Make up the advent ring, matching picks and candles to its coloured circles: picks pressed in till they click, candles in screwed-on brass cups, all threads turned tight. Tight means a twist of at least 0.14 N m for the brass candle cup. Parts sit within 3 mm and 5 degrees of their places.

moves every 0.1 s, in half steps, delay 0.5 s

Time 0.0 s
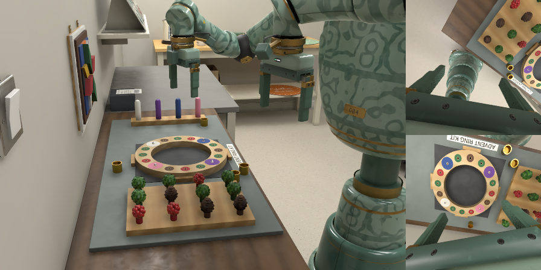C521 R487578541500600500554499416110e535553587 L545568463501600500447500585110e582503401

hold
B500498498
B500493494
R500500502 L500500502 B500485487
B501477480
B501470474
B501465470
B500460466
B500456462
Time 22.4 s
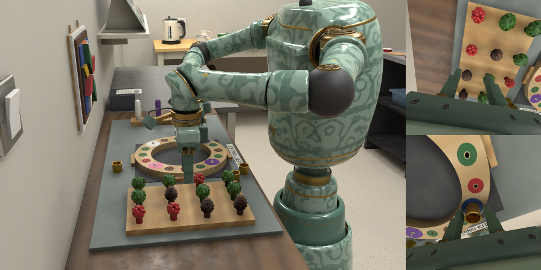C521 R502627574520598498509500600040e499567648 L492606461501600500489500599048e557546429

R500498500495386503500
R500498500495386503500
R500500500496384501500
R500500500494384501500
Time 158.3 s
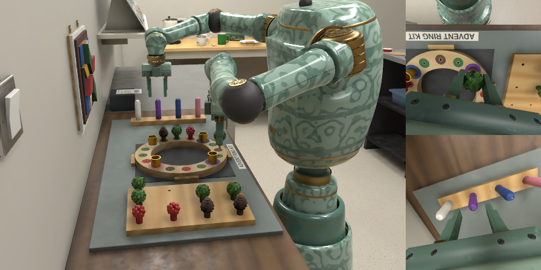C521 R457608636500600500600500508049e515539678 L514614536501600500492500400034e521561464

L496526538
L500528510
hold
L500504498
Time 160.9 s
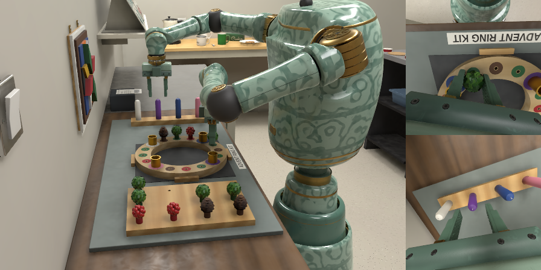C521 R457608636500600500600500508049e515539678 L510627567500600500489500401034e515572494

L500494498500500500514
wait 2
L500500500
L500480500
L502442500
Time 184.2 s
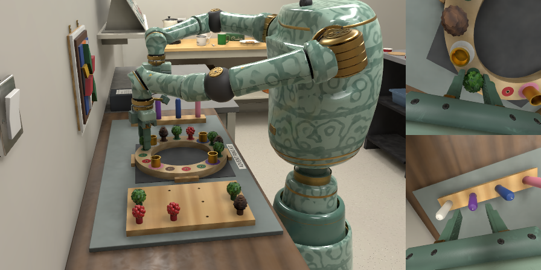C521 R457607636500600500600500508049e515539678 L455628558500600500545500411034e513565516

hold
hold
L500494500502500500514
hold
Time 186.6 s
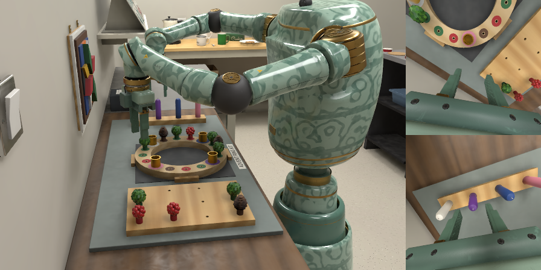C521 R457608636500600500600500508049e515539678 L459600508500600501555501417048e517559470

L505584436498492500500
L502594462498494500500
L500592480500496500500
L499576494
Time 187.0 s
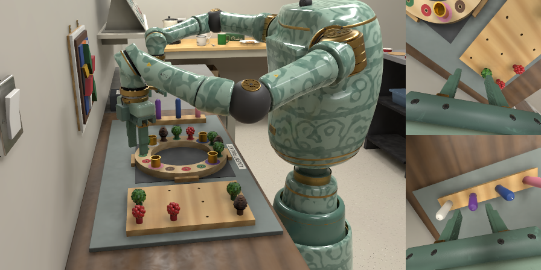C521 R457608636500600500600500508049e515539678 L461602484500600501559501420048e525559456

L500556500
L502530502
hold
hold
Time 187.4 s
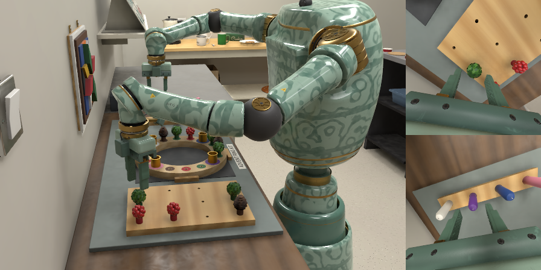C521 R457608636500600500600500508049e515539678 L462620472501600501563500423048e531568453

L500498500
L500498500500500500460
L500498500500500500460
L500500500500500500460
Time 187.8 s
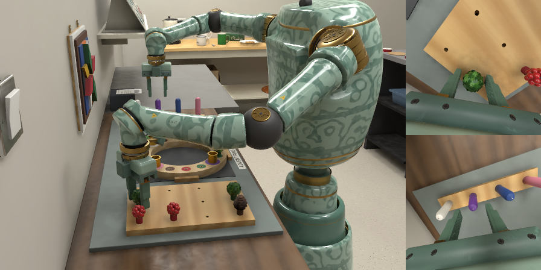C521 R457608636500600500600500508049e515539678 L462630472501600501564500423048e532574455

L502500500500500502490
L502494500500500502490
L500466500500500500490
L499438506
L498436536500498500500
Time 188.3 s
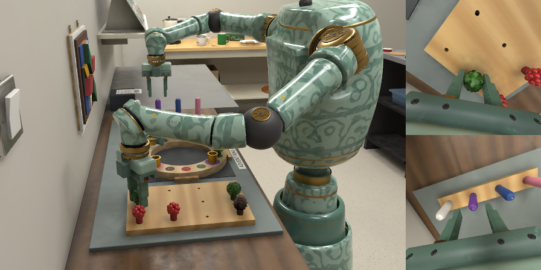C521 R457608636500600500600500508049e515539678 L462630472501600501564500423035e532574455

L495450571500494500500
L491470592500490498500
L490484598500488498500
L489492600500488500500
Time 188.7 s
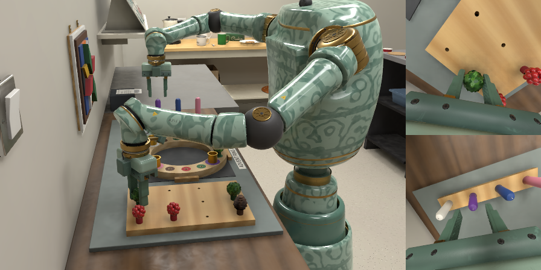C521 R457608636500600500600500508049e515539678 L462627472500600501564501423035e532573454

L491498602500488500500
L491500602500488500500
L491502602500488500500
L489502602500488500500
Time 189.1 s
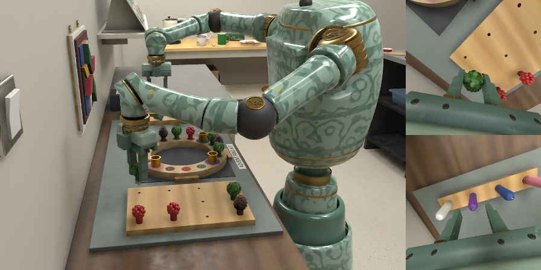C521 R457608636500600500600500508049e515539678 L460616485500600501567500426035e527568457

L489502602502488502500
L491504602502488502500
L491506600500488500500
L492508594500490500500
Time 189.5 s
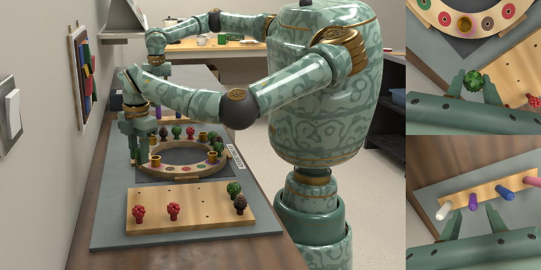C521 R457608636500600500600500508049e515539678 L458616507501600500574500432035e520567469

L493512582500492502500
L496520548
L499526514
L500518498
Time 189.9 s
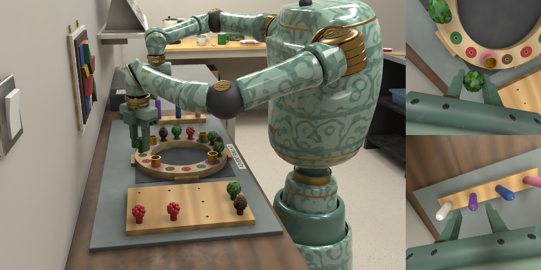C521 R457608636500600500600500508049e515539678 L456617529500600500579500439035e514566485

hold
hold
hold
L500506500502502500500
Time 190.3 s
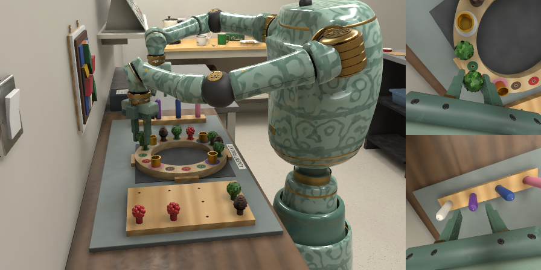C521 R457608637500600500600500508049e515539678 L454620546501600499583499444035e512565502

L500514502502504500500
L500522502
L502526500
L502526500
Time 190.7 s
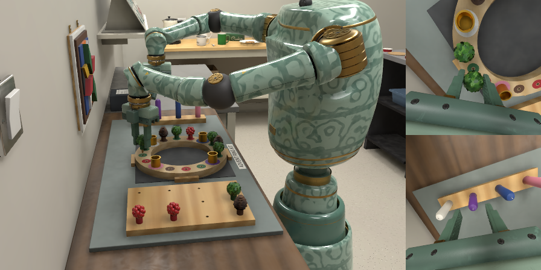C521 R457608636500600500600500508049e515539678 L454622545500600500583500444035e512566502

L500524498
L500516500
hold
L500506500
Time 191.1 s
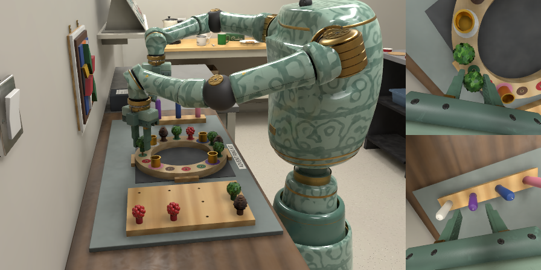C521 R457608636500600500600500508049e515539678 L454625546500600501582500443035e513567503

L500496500
L500494500
hold
hold
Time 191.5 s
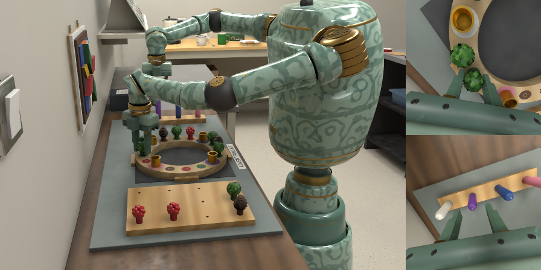C521 R457607636500600500600500508049e515539678 L454628546500600501582501443035e513569504

hold
L502494500498500500513
hold
hold
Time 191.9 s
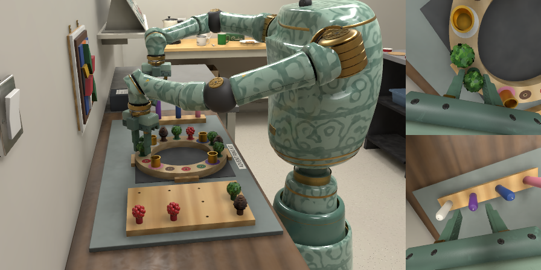C521 R457608636500600500600500508049e515539678 L454628546500600501582500443035e513569503

L500500498
L500494498
L502460500
L503426496
L508412479502498500500
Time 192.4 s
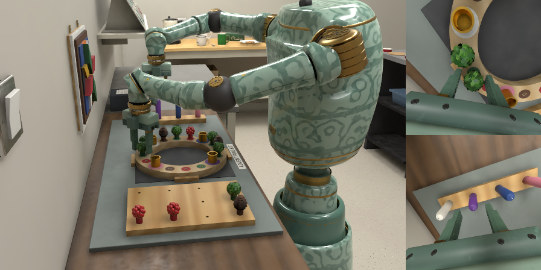C521 R457608636500600500600500508049e515539678 L454627546500600500582500442048e513568503

L515416458502496500500
L525436432500494498500
L531458412498492498500
L535476403500492498500
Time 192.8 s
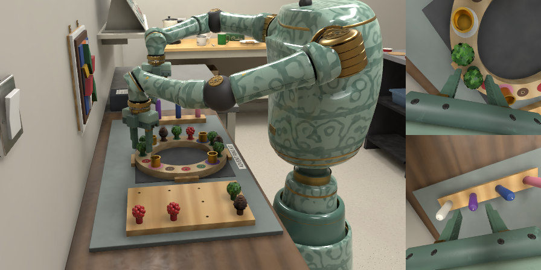C521 R457608636500600500600500508049e515539678 L454624546500600500582500443048e512567503

L537486402500492498500
L538494400500492498500
L538498400500492498500
L538498400500492498500
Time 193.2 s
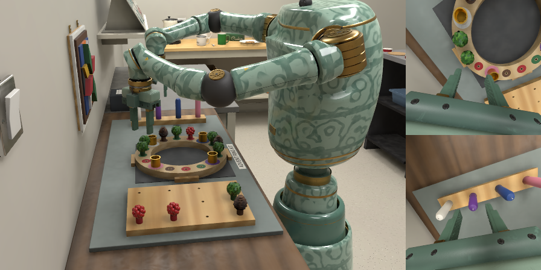C521 R457608636500600500600500508049e515539678 L457607537500600501583501445048e512562490

L536498399498490498500
L536498397498490498500
L536500399500492500500
L538502400500492500500
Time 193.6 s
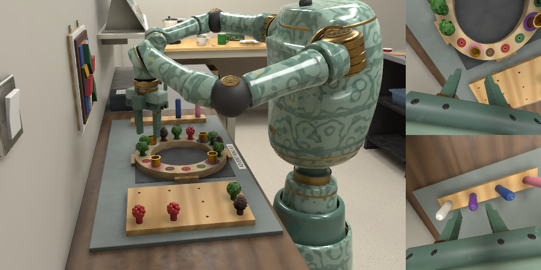C521 R457608636500600500600500508049e515539678 L464603516500600501587501450048e518561469

L538504400500492498500
L535514403500492498500
L534528407498492500500
L530550418498492500500
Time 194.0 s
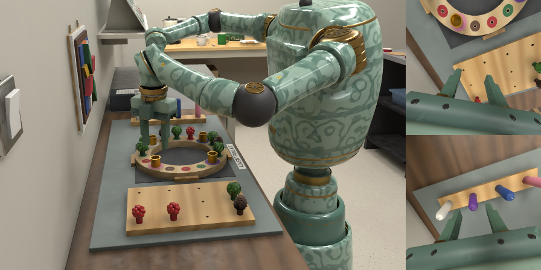C521 R457608636500600500600500508049e515539678 L471603494500600500590500456048e529560452

L522568433500492500500
L513582456500492500500
L507584477
L504570491498498500500
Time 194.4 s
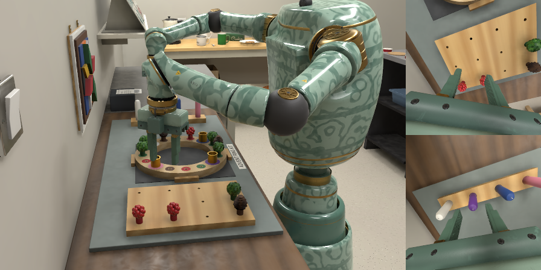C521 R457608636500600500600500508049e515539678 L479604473500600501592500461048e543560439

L502552498
L500528502
hold
L500500500
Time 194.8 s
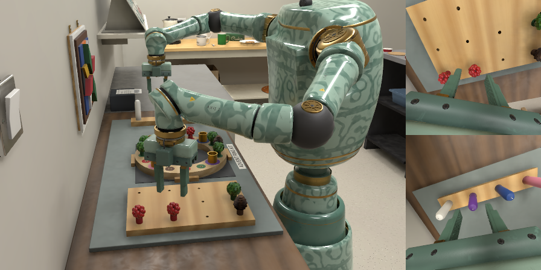C521 R457608636500600500600500508049e515539678 L484618459500600501594500467048e552566435

hold
L502498500500500500460
L502498500500500500460
L502498498500500500464
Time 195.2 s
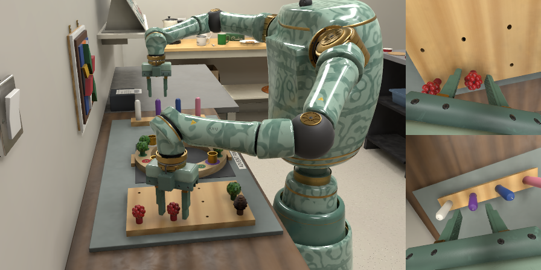C521 R457608636500600500600500508049e515539678 L484630458501600501595500468048e553571437

hold
L500494500
L500466500
L498440508
L486442546500496500500
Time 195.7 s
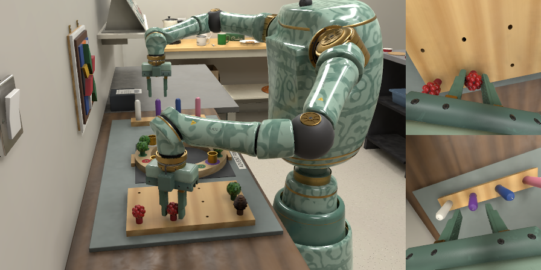C521 R457608636500600500600500508049e515539678 L484630458501600500595500468031e553571437

L472462584500492500500
L464476605500488500500
L465480607500484500500
L465480607502482500500
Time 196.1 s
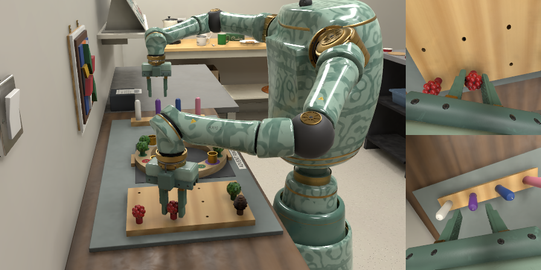C521 R457608636500600500600500508049e515539678 L484627457501600500595500468031e553570436

L465482607502482500500e436500560
L465484607502482500500e437500566
L465486607500482500500
L465488607500482500500
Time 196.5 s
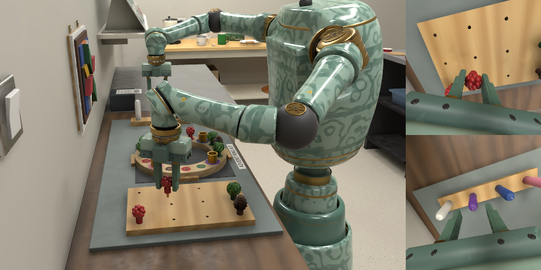C521 R457608636500600500600500508049e515539678 L479618472500600500596500473030e544567441

L463490609500482502500
L463494609502482502500
L466504605502484502500
L471524590500486500500
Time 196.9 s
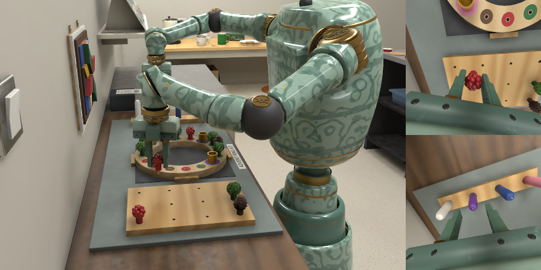C521 R457608636500600500600500508049e515539678 L471614496501600501599499486030e530566453

L477542569500490502500
L487544540
L496534511
L500518498
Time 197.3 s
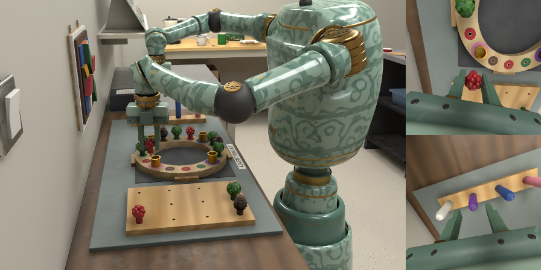C521 R457608636500600500600500508049e515539678 L463612519501600500600499500030e518564472

L501506496
hold
L502500500
hold
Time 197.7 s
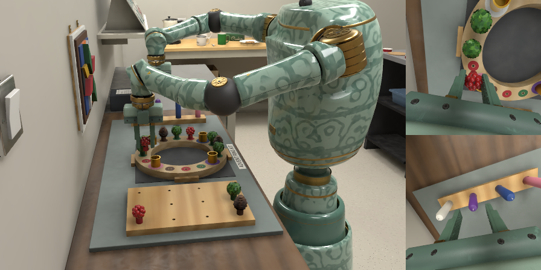C521 R457608637500600500600500508049e515539678 L458620535501600500600499508030e513566487

hold
L502506500500502498500
L502514502
L502522502500502500500
L500526500
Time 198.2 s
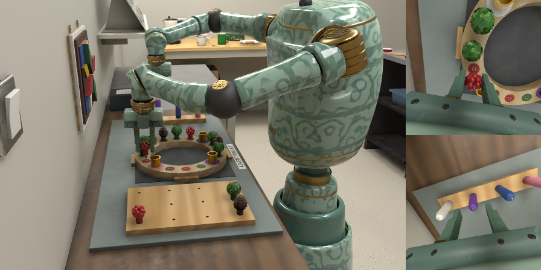C521 R457608636500600500600500508049e515539678 L458622534500600500600500507030e514567487

L500526498
L502522500
L502516500
L502514498
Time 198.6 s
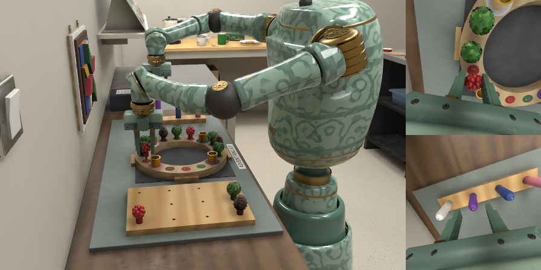C521 R457608636500600500600500508049e515539678 L458624535501600501600499506030e514568488

L502504498
L502496498
L502494500
hold
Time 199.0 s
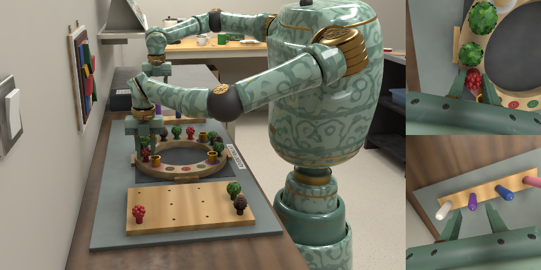C521 R457607636500600500600500508049e515539678 L458628535500600501600500506030e515570489

hold
hold
L502494500500500500517
hold
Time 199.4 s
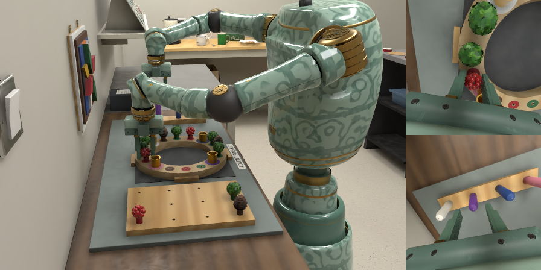C521 R457608636500600500600500508049e515539678 L458628535500600501600500506030e515570489

hold
L500500498
L500494498
L500460500
L505424497
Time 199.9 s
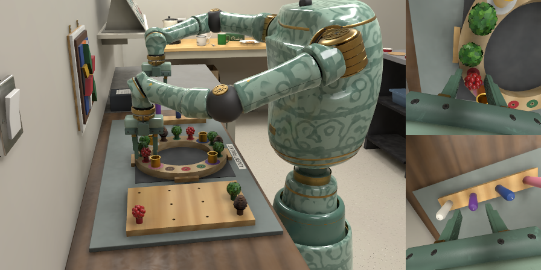C521 R457608636500600500600500508049e515539678 L458627535500600501600500506048e515570489

L522410484
L542416468500502498500
L560432449500504498500
L572450438500504498500
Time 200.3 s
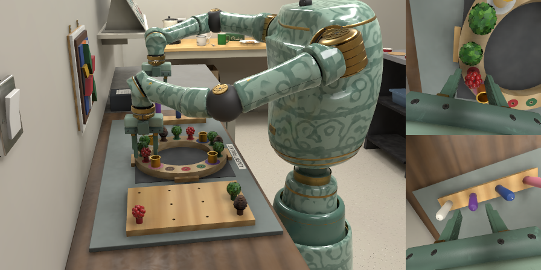C521 R457608636500600500600500508049e515539678 L458626535501600501600499506047e515570489

L582464431500504498500
L584472430498504498500
L586476430498506498500
L586482430
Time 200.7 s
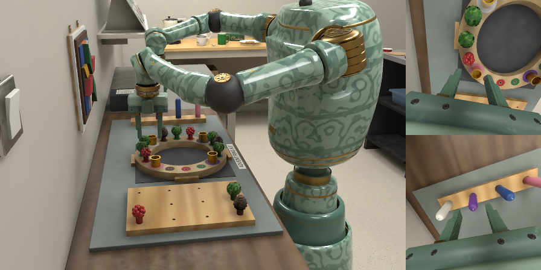C521 R457608636500600500600500508049e515539678 L464608530500600501600500505047e514562480

L587486428500504498500e570494421
L587492426500504498500
L587502426498506498500
L587510428
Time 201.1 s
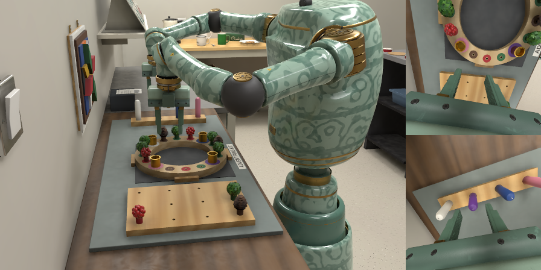C521 R457608636500600500600500508049e515539678 L481600515499600500600500502047e522557459

L583528434501504496500
L577546436500504498500
L565568446498506498500
L550584457
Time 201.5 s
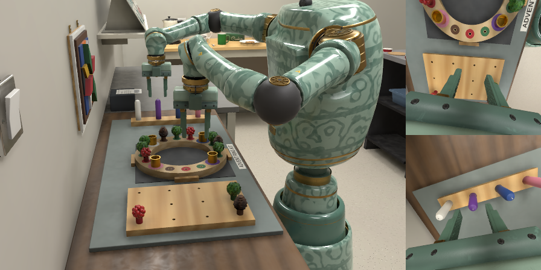C521 R457608636500600500600500508049e515539678 L499598500499600501600501499047e537555442

L530592474500504500500
L515588485
L506572493500502500500
L502554498
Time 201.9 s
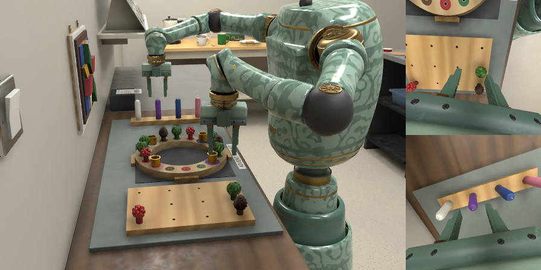C521 R457608636500600500600500508049e515539678 L515605486500600501600500495047e558556430

L502530500
hold
hold
hold
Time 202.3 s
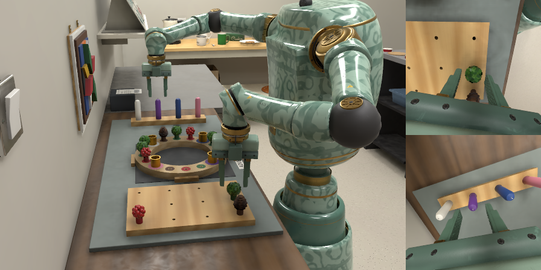C521 R457608636500600500600500508049e515539678 L521624481500600501600500493047e570561427

hold
L500498500500500500460
L500498500500500500460
L500500500500500500464
hold
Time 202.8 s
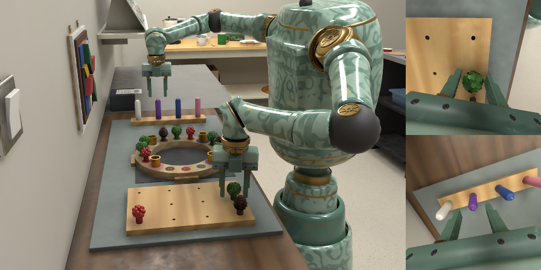C521 R457608636500600500600500508049e515539678 L521630481500600501600500492047e571564428

L502494500
L502466500
L499440506
L485442534
L470462563500502500500
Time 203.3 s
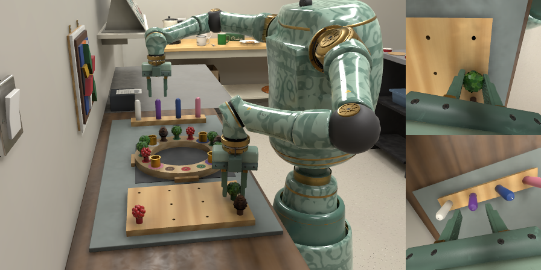C521 R457608636500600500600500508049e515539678 L521630481500600501600500492034e571564428

L463480580500504500500
L459490585500504500500
L461494586500504500500
L461496586500506500500
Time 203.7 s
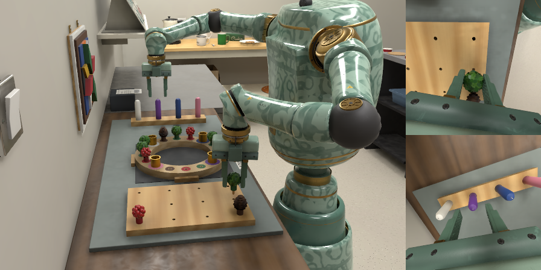C521 R457608636500600500600500508049e515539678 L521621482500600501600500492034e570562427

L459498587500506500500
L459502585e428516571
L463506580502504502500e443518568
L469510569e457518560
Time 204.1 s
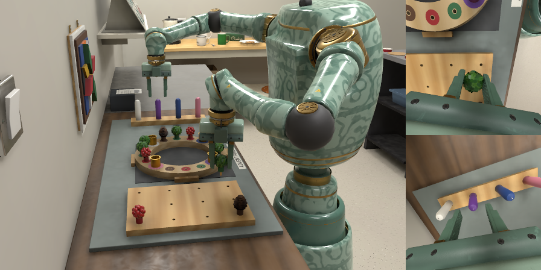C521 R457608636500600500600500508049e515539678 L513617499501600500599499490034e552566435

L481518541
L495526513
L500518500
L502506498
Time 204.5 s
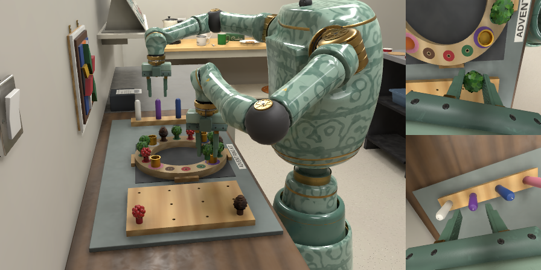C521 R457608636500600500600500508049e515539678 L504618518501600500599499486034e534569449

hold
hold
L500506498498502498500
L500514498498504498500
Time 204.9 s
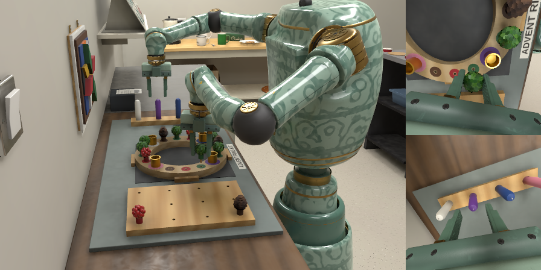C521 R457608636500600500600500508049e515539678 L500622525500600500599500485034e529572458

L502522500
L502526500
L500526500
L500524500
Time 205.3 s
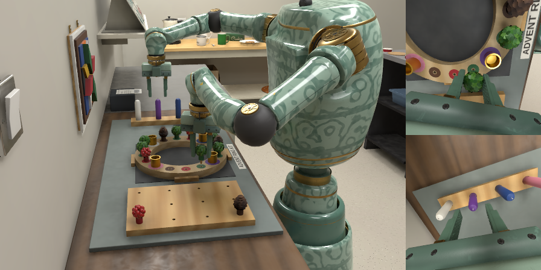C521 R457608636500600500600500508049e515539678 L500622525500600501599500485034e529573458

L502518500
L502516498
L502506498
L502498498
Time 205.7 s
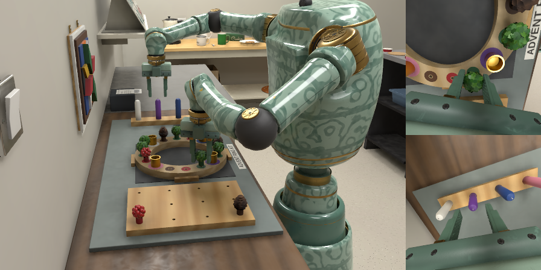C521 R457608636500600500600500508049e515539678 L500627525501600500599499484034e530576459

L502496500
hold
hold
hold
